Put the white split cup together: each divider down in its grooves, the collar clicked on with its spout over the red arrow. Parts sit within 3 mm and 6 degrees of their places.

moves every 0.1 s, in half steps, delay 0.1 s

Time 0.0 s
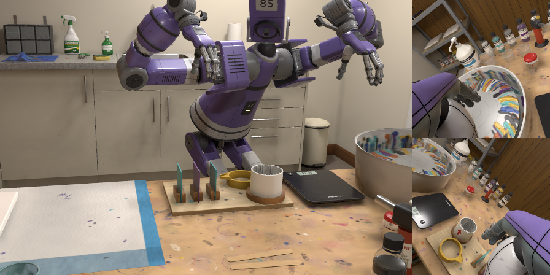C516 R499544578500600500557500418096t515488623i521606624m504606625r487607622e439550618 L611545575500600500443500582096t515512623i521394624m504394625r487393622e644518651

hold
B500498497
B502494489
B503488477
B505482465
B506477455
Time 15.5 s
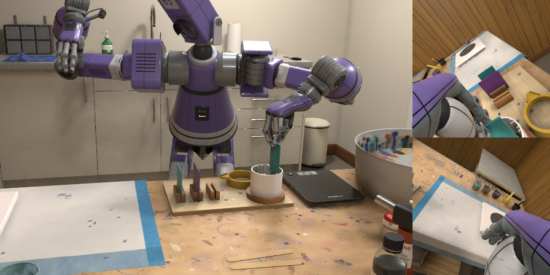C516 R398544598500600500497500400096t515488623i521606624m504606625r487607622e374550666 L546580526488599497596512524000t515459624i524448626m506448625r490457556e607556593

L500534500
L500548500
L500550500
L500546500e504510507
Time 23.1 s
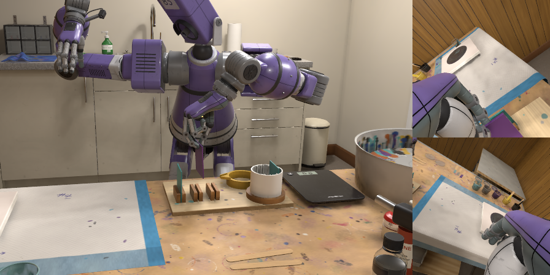C516 R398544598500600500497500400096t515488623i521606624m504606625r487607622e374550666 L497577522500600500598500521000t515459623i522447625m506448625r490457556e576549569

L591470504e560494530
L602490506501498504500e570504538
L602500508
L602504508501498504500
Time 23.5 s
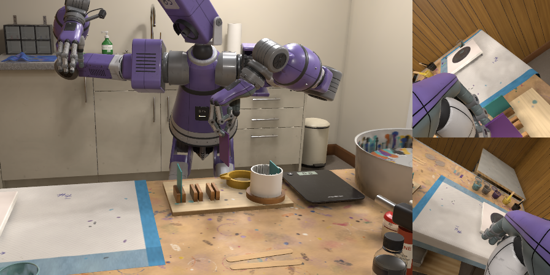C516 R398544598500600500497500400096t515488623i521606624m504606625r487607622e374550666 L517573523497600500598503522000t515459623i522447625m506448625r490457556e590549576

L602502506
L595502506502500502500
L581502505502500502500
L561502505e529498528
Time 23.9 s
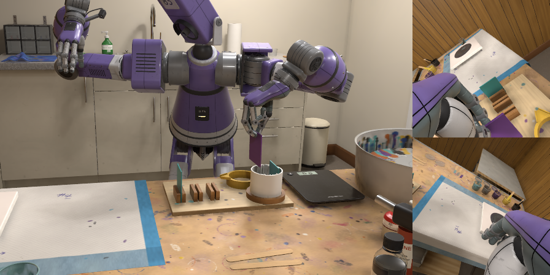C516 R398544598500600500497500400096t515488623i521606624m504606625r487607622e374550666 L536573524495600500597505522000t515459623i522447625m506448625r490457556e600552584

L537500502
L518500500500500500500t506461476m499520488r499499499
hold
hold
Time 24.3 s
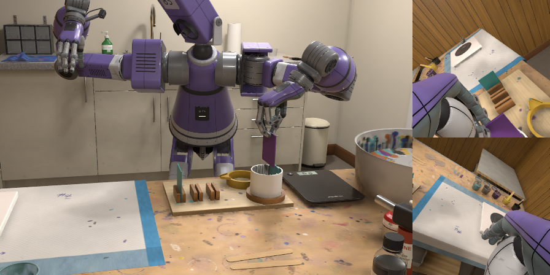C516 R398544598500600500497500400096t515488623i521606624m504606625r487607622e374550666 L541574525495600500597505522000t515459623i522447625m506448625r489457555e602551587

L498500500
hold
hold
L498500500
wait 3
L500506500500504502500
L500512500500506502500
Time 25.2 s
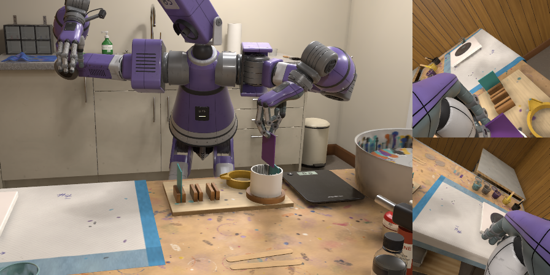C516 R398544598500600500497500400096t515488623i521606624m504606625r487607622e374550666 L541574525495600500597505522000t515459623i522447625m506448625r489456555e602551587

L500516500500508502500
L500514500498508500500
L500514500
L500514500500502500500t505461476i496522488
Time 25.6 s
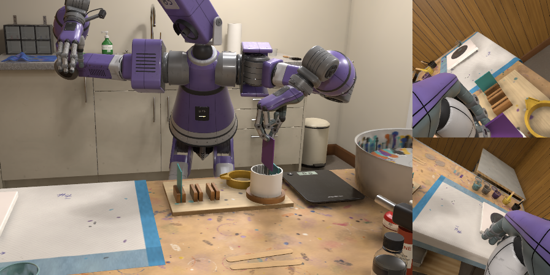C516 R398544598500600500497500400096t515488623i521606624m504606625r487607622e374550666 L541577525494600500598506516000t515459623i522447625m506448625r489456555e601553586

L500516500
L500516500
hold
hold
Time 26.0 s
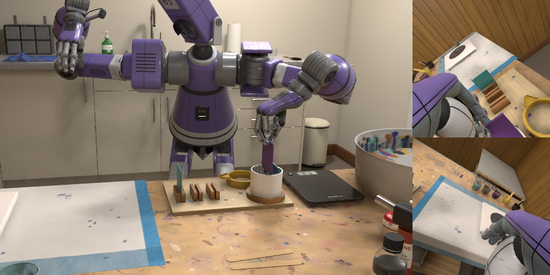C516 R398544598500600500497500400096t515488623i521606624m504606625r487607622e374550666 L541580525494600501599506516000t515459623i523447625m506448625r489456555e602554587

hold
hold
hold
L502500500
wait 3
L500516500
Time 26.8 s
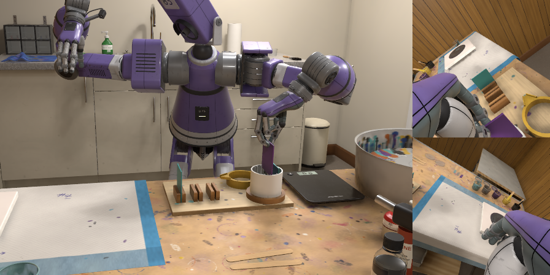C516 R398544598500600500497500400096t515488623i521606624m504606625r487607622e374550666 L541580525494600500599506516000t515459623i523447625m506448625r489456555e602554587

L500532500
L500544500
L500546500
L500544500
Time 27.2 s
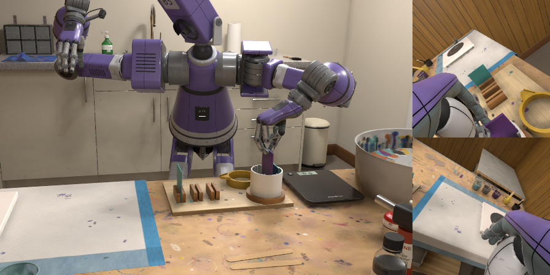C516 R398544598500600500497500400096t515488623i521606624m504606625r487607622e374550666 L541587525494600501599506516000t515459623i523447625m506448625r489456555e602558588

L500538500
L500530500
L500522500
hold
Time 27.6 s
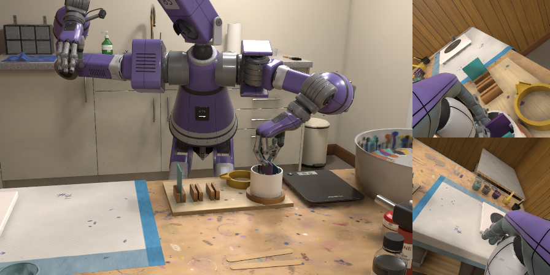C516 R398544598500600500497500400096t515488623i521606624m504606625r487607622e374550666 L541594525494600500599506516000t515459623i523447625m506448625r489456555e602561588

L500504500
hold
Lt504462476
Lt503470484i497517492m499515491
Lt501489496i499506498m500506497
Lt500501500i501500500m499500500
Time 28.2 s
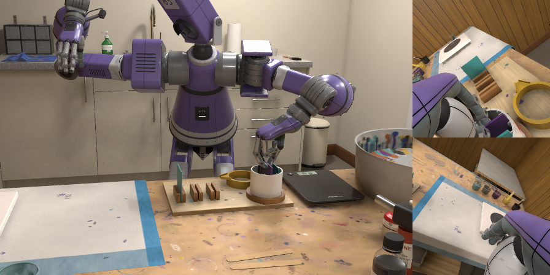C516 R398544598500600500497500400096t515488623i521606624m504606625r487607622e374550666 L541595525494600500599506516000t514459623i520447625m506448625r489456555e602561589

Lt500501500i502499500m499499500
Lt500501500i501498500m499498500
Lt500501500i500497500m500498500
Lm500498500
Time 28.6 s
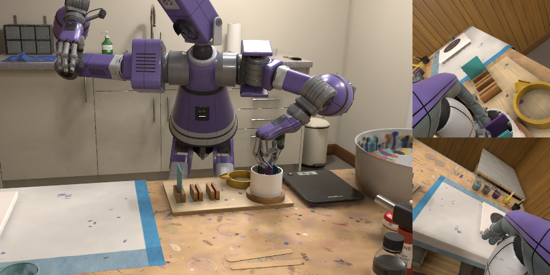C516 R398544598500600500497500400096t515488623i521606624m504606625r487607622e374550666 L541595525494600500599506516002t515462624i523445625m505445625r489456555e602561589

hold
Lt500501500m500498500r500501503
L498500498i501500500r501503506e500492498
L496496499t500501500i501499500m501498500r501503507
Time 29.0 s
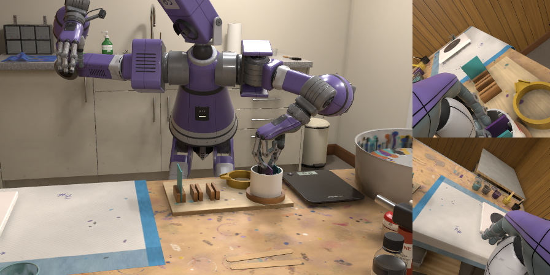C516 R398544598500600500497500400096t515488623i521606624m504606625r487607622e374550666 L541595525494600501599506516005t514463624i523443625m505443625r489457557e602560588

L496478499r501502506
L487462499t501503500i500497500m501497500r500500504
L456466495t501504500i500496500m500496500r500500503
L423482492500498498500
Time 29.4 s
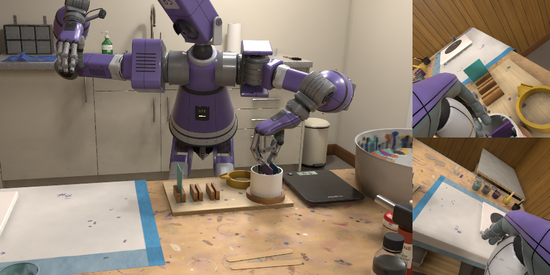C516 R398544598500600500497500400096t515488623i521606624m504606625r487607622e374550666 L539589524494600500598506516009t515465624i523441625m506441625r490460564e600558586

L402494491499498496500
L393498489499496496500t500501500r500500501e447490454
L391500489499496496500
L395500490
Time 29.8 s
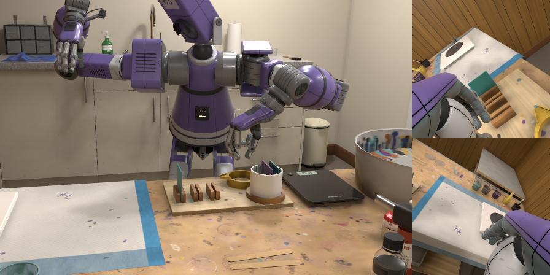C516 R398544598500600500497500400096t515488623i521606624m504606625r487607622e374550666 L519588522496600500598504518014t515467624i524438625m506438625r490460566e590557577

L392502491500498498500
L391502489499498496500
L397500490499498496500e422486464
L402502491500498498500e424486470
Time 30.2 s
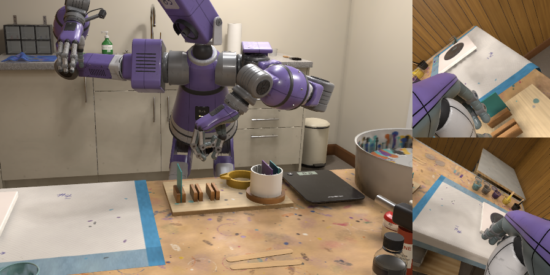C516 R398544598500600500497500400096t515488623i521606624m504606625r487607622e374550666 L497588520499600501598501519014t515468624i524438625m506438625r490460566e574555568

L429510493498498498500
L456518495
L481514498
L494506499
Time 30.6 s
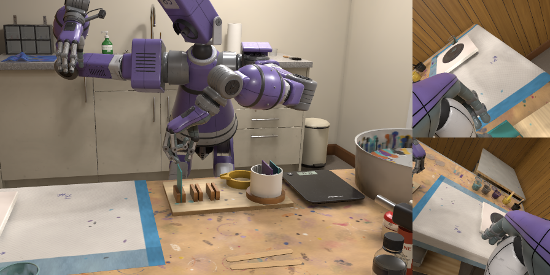C516 R398544598500600500497500400096t515488623i521606624m504606625r487607622e374550666 L484591519500600500598500520014t515468624i524438625m506438625r490460566e565555565

hold
hold
L500512500
L500524500
L500530500
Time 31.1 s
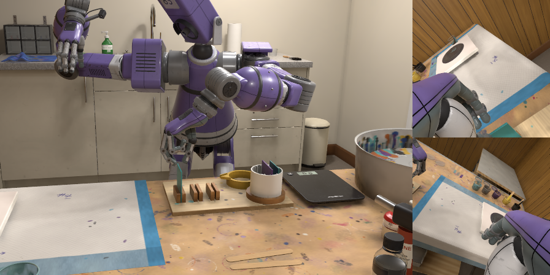C516 R398544598500600500497500400096t515488623i521606624m504606625r487607622e374550666 L483592519500600500598500520014t515468624i524438625m506438625r490460566e565557566

L502526500
L500516502
L500506500
L500500500
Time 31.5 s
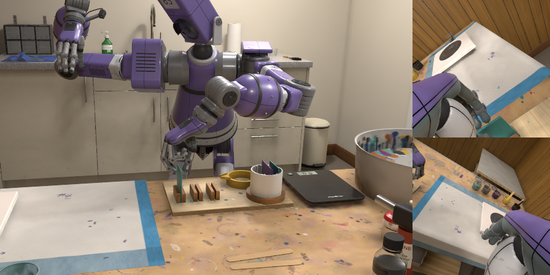C516 R398544598500600500497500400096t515488623i521606624m504606625r487607622e374550666 L483597519500600500598500520014t515468624i524438625m506438625r490460566e566559566

Lt500498500i500502500m500503500
Lt500496500i500505500m500505500
Lm500505500
Lt500497500i500505500m500506500
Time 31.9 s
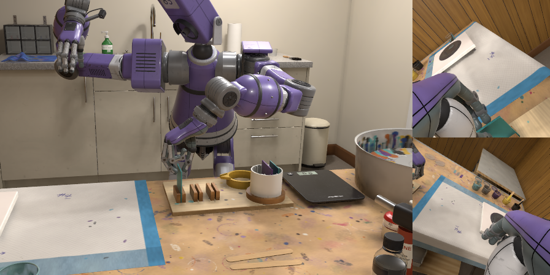C516 R398544598500600500497500400096t515488623i521606624m504606625r487607622e374550666 L483597519500600500598500520007t515465624i524442625m506442626r490460566e566559566

Lt500497501i500505500m500506500
Lt500497501i500505500m500506500
Lt500496500i500505500
Lt500492497i499504499m500504498
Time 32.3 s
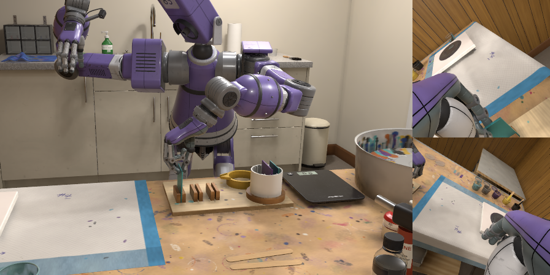C516 R398544598500600500497500400096t515488623i521606624m504606625r487607622e374550666 L483597519500600499598500520001t515463625i524447626m506448626r490460566e566559566

Lt503475489i497511495m499512493r500500498
Lt505461477i495518490m498519487r500500497
Lt506458474i495520489m498521486
Lt506458474i495521489m497521486r500500497
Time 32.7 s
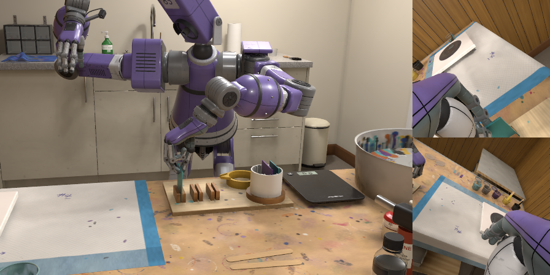C516 R398544598500600500497500400096t515488623i521606624m504606625r487607622e374550666 L483597519500600499598500520000t515460624i524448625m506448625r490460563e566559566

Lt506459475r500500497
hold
Lr500500497
L500496500
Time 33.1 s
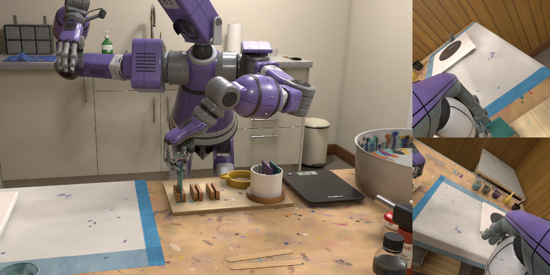C516 R398544598500600500497500400096t515488623i521606624m504606625r487607622e374550666 L483597519500600499598500520000t515460624i523448625m507449625r490460560e566559566

L500480500r500499497
L500460500
L500442500
L502432500r500499498
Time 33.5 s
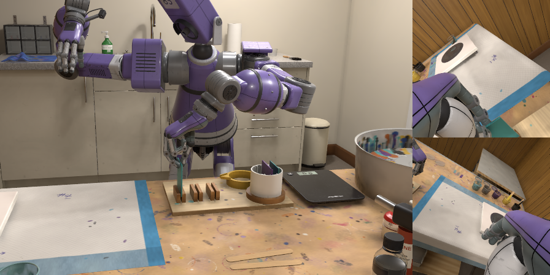C516 R398544598500600500497500400096t515488623i521606624m504606625r487607622e374550666 L483590519500600500598500520000t515460624i523448625m507449625r490459557e565556565

L515416501e503450497
L531414503502498500500
L565436506500498502500
L592466508
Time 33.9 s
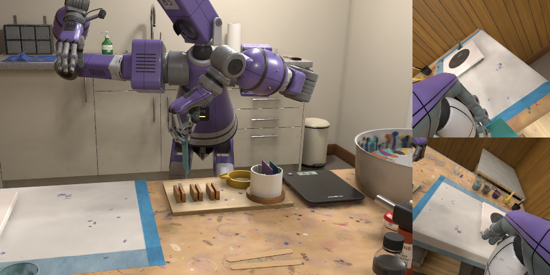C516 R398544598500600500497500400096t515488623i521606624m504606625r487607622e374550666 L490574520499600500598501521000t515460624i523448625m507449625r490458556e569547566

L608492509500498502500
L610500508503498503500e580510538
L611502510e579508544
L611502510501500504500e571508544
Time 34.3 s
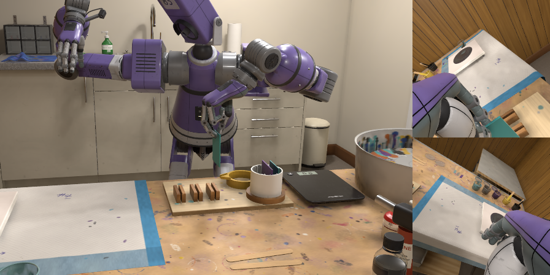C516 R398544598500600500497500400096t515488623i521606624m504606625r487607622e374550666 L512573522497600500597503522000t515460624i523448625m507449625r490458556e586549574

L608502509e563510543
L600502509500498502500e554506541
L579502507e540506534
L554502504500500502500e526502523
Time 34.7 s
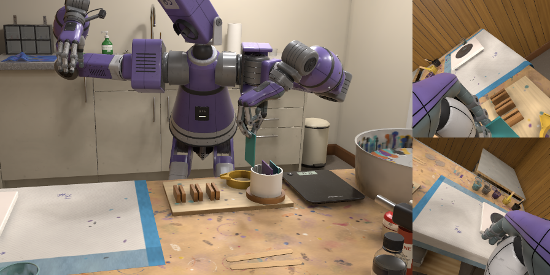C516 R398544598500600500497500400096t515488623i521606624m504606625r487607622e374550666 L532573524495600500597505523000t515460624i523448625m507449625r490458556e598551583

L529502502
hold
hold
hold
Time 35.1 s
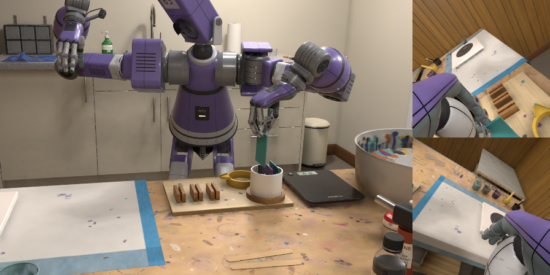C516 R398544598500600500497500400096t515488623i521606624m504606625r487607622e374550666 L536574524494600500597505523000t515460624i523448625m507449625r490458556e600551585

hold
L500506498502504498500
L498512498502508498500
L498514498502508498500
L500514500500506498500
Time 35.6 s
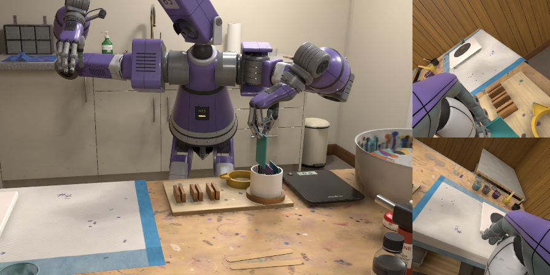C516 R398544598500600500497500400096t515488623i521606624m504606625r487607622e374550666 L536575524496600501598504519000t515460624i523448625m507449625r490458556e598552583

L500514500
L500516500500502500500
L500516500
L500514500
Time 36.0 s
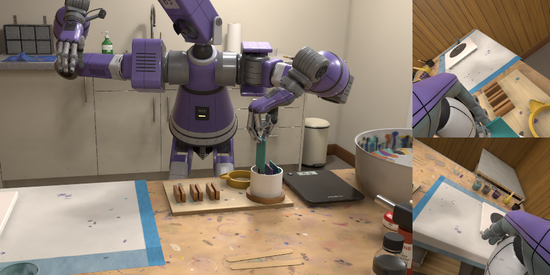C516 R398544598500600500497500400096t515488623i521606624m504606625r487607622e374550666 L536578524496600501598504517000t515460624i523448625m507449625r490458556e598553584

L500510500
L500504500
hold
hold
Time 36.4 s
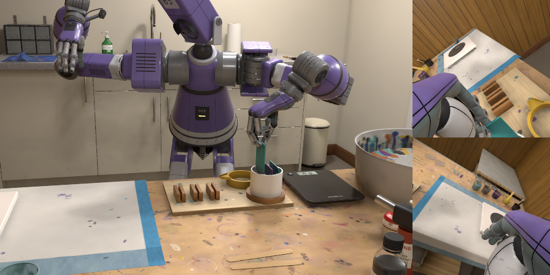C516 R398544598500600500497500400096t515488623i521606624m504606625r487607622e374550666 L536580524496600501598504517000t515460624i523448625m507449625r490458556e598554584

L500516500
L500532500
L500544500
L500546500
L500542500
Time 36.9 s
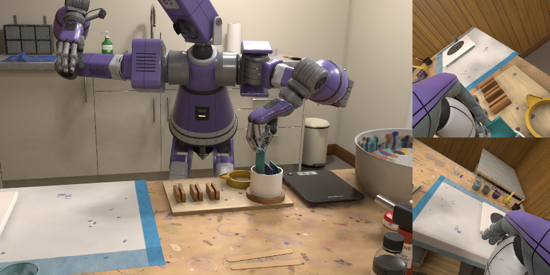C516 R398544598500600500497500400096t515488623i521606624m504606625r487607622e374550666 L536586524496600501598504517000t515460624i523448625m507449625r490458556e599558585

L500536500
L500530500
L500524500
L500512500
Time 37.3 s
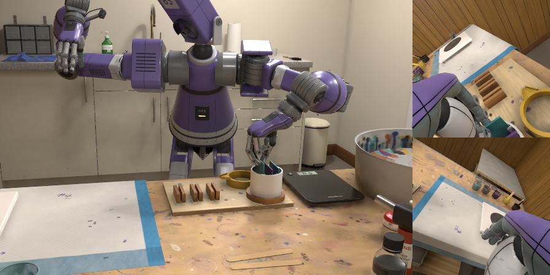C516 R398544598500600500497500400096t515488623i521606624m504606625r487607622e374550666 L536594523496600501598504517000t515460624i523448625m507449625r490458556e599560585

Li495521489m497522486r499499500
hold
hold
Lt502478490i497511495m498512493
Lt499500500i499500500m500500499r501501500
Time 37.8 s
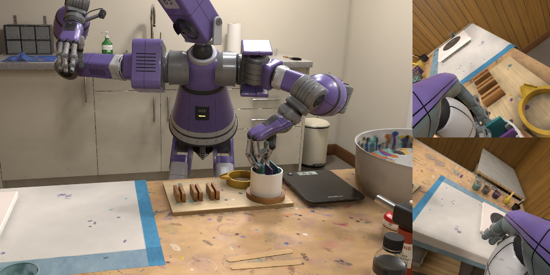C516 R398544598500600500497500400096t515488623i521606624m504606625r487607622e374550666 L536595523496600501598504517000t515460624i524448625m506449625r489457556e599561585

Lt500501500i499499500m501499500
Lt500501500i500498500m502498500
Lt500501500i500498500m500498500
Lt500502500i500497500m500498500
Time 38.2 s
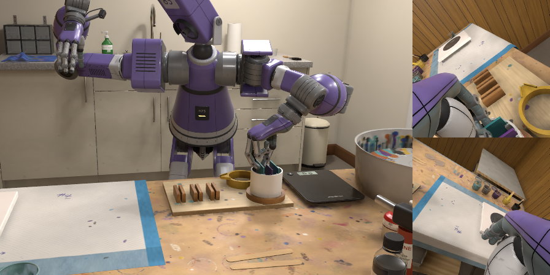C516 R398544598500600500497500400096t515488623i521606624m504606625r487607622e374550666 L536595523496600501598504517002t515463624i524446625m507446626r490458556e599561585

Lm500497500
Li500497500
Lm500497500r500501504
hold
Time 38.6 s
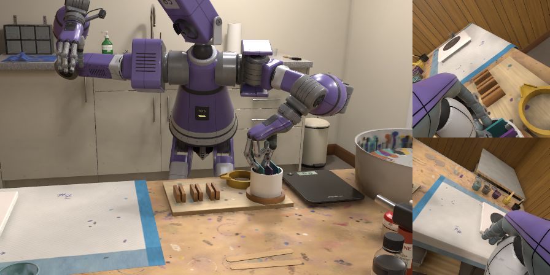C516 R398544598500600500497500400096t515488623i521606624m504606625r487607622e374550666 L536595523496600501598504517006t515464624i523443625m507443626r490458556e599561585

L498500498
L496500499
L496488501t500505500i500495500m500495500r500501503
L498468500t500511500i500489500m500489500r500501504e502480498
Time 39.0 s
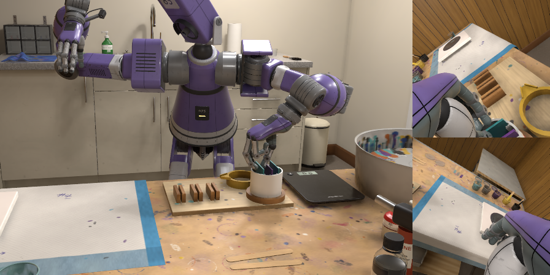C516 R398544598500600500497500400096t515488623i521606624m504606625r487607622e374550666 L535594523496600501598504517009t515466624i523441625m507441626r490459560e599560585

L497460507500492500500t500516500i500484500m500485500r500501505
L495470515500478500500t500518500i500482500m500483500
L493486522500468500500t500518500i500482500m500482500r500500502
L493496524500464498500t500518500i500482500m500482500
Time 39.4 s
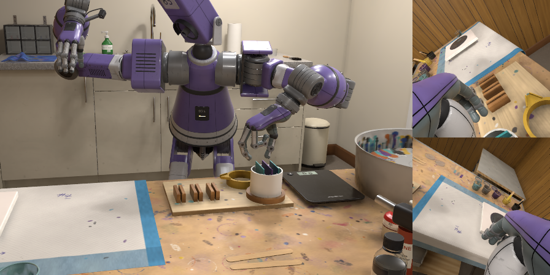C516 R398544598500600500497500400096t515488623i521606624m504606625r487607622e374550666 L534588526496600500595503530049t515485625i523421626m507421626r490460565e602557588

L493502524500464498500t500518500i500483500m500482500r500500501
L491502526500464500500t500518500i500483500m500482500
L491502526500464500500t500516498i500485498m500484499
L491502526500462500500
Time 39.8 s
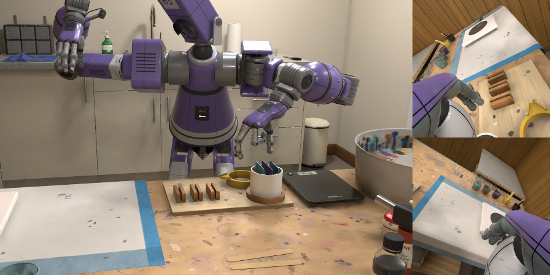C516 R398544598500600500497500400096t515488623i521606624m504606625r487607622e374550666 L533588531497600499585503553094t515507624i524397625m507399626r490460566e607556593

L491500524500462500500
L491500526502464500500
L491502526502464498500e508488508
L491502526502462498500
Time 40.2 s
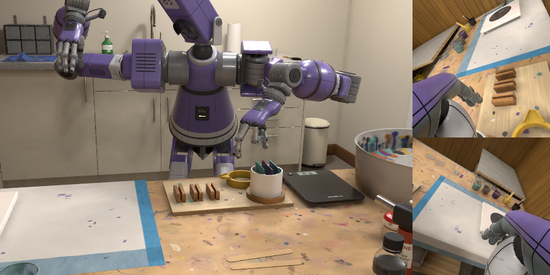C516 R398544598500600500497500400096t515488623i521606624m504606625r487607622e374550666 L531589536499600499568502573096t515512623i523398626m507394625r490460566e609554596

L491502524502462498500
L491502524502462500500
L491504524500464500500
L491508524500464500500
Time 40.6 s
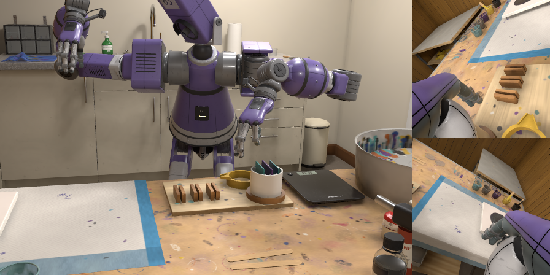C516 R398544598500600500497500400096t515488623i521606624m504606625r487607622e374550666 L529589542499600499546501589096t515512623i523398626m507394625r490460566e609554595

L491514524502464500500
L493522522502466500500
L494530518500474498500
L496540511500484498500
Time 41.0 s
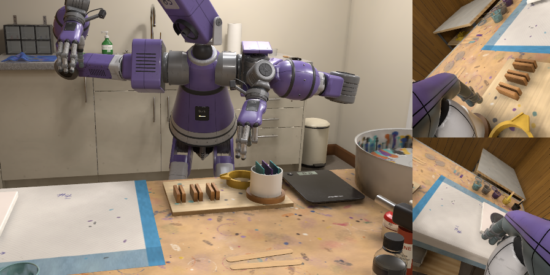C516 R398544598500600500497500400096t515488623i521606624m504606625r487607622e374550666 L528593546500600499524501597096t515512623i523398626m507394625r490460566e606556592

L497546507502492500500
L498542502e500512502
L500532502
hold
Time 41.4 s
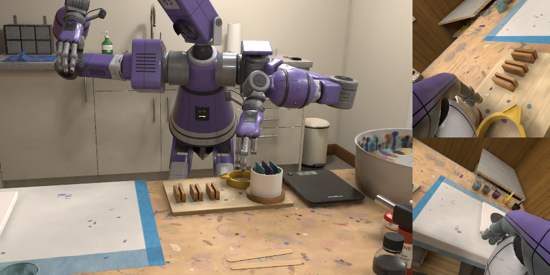C516 R398544598500600500497500400096t515488623i521606624m504606625r487607622e374550666 L527601547500600500521500598096t515512623i523398626m507394625r490460566e606559592

hold
hold
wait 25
L500518498
L497536497
